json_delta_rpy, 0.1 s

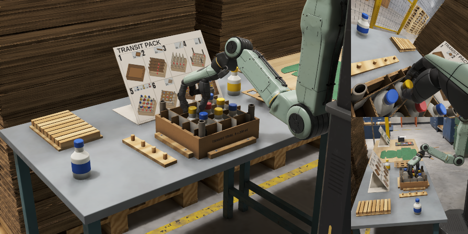R 524 98 121, 8 7 -99, 83 55 11, 24, tips 19 34 149, 31 77 150, 8 76 150, -13 51 68. Base. Camera -815 994 780, 78 -48 -39, -53 -85 -2

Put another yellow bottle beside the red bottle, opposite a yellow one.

{"arm": {"grip": 0.23, "thumb": {"thumb_x": -0.1, "thumb_y": -1.6, "thumb_z": 0.1}, "index": {"index_x": 0.2, "index_y": 2.5, "index_z": 0.2}, "middle": {"middle_x": 0.0, "middle_y": 2.4, "middle_z": 0.3}}}
